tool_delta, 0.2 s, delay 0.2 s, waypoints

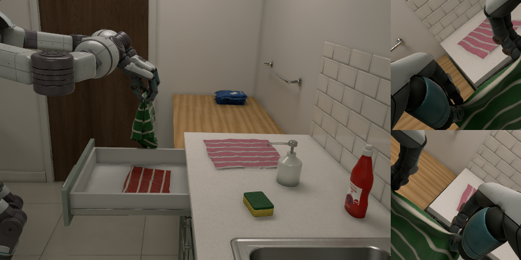R -200 409 1537, 8 100 2, 98 -8 20, 0, tips 22 49 151, 30 69 153, 6 71 153. L -208 409 1702, 9 100 -1, -99 9 11, 1, tips 22 -49 152, 30 -69 154, 6 -72 154. Base. Camera 1503, 2 33 94, 100 -5 0

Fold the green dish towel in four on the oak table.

R500500500501499501499t500505498i500496499m500499499 L500500500499500500499t500494498i499504498m499502499 B480433499
